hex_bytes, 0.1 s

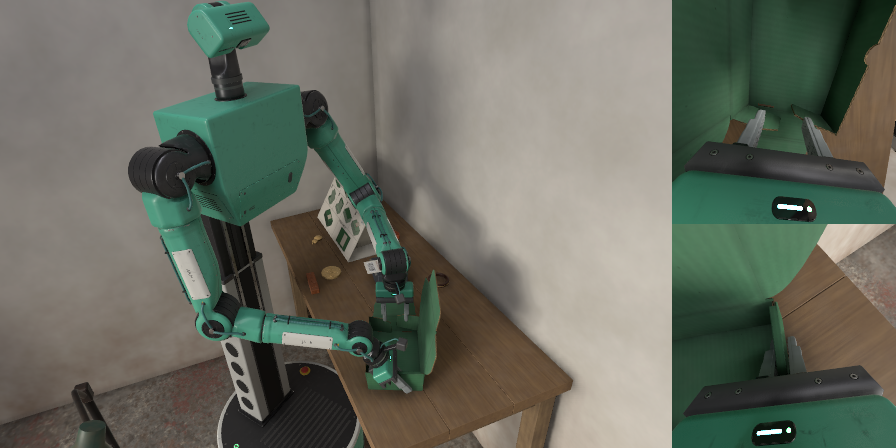R 105 997 816, 57 82 -9, -11 -3 -99, 13. L 101 941 1033, 0 100 -1, -99 0 11, 55. Base. Camera 1016, -5 50 87, 100 9 0

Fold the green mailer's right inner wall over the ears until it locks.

8168037E4800800800E407C77E5780818863739DD2800800800
